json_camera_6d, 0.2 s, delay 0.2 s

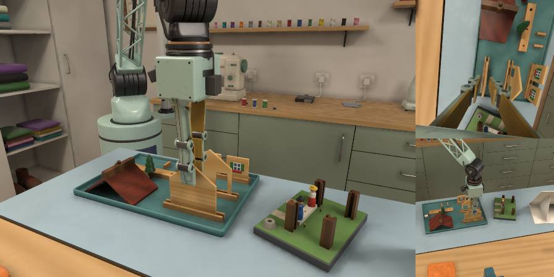R -34 69 627, 0 95 33, 42 -30 86, 26. Base. Camera 382, 0 -95 -32
{"arm": {"position": [-0.034, 0.069, 0.627], "rotation": [-0.909, -0.132, 0.396, 0.418, -0.298, 0.858], "gripper": 0.026}, "base": [0.000, 0.000, 0.000]}

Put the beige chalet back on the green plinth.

{"arm": {"position": [-0.034, 0.069, 0.627], "rotation": [-0.909, -0.132, 0.396, 0.418, -0.298, 0.858], "gripper": 0.000}, "base": [0.000, 0.000, 0.000]}
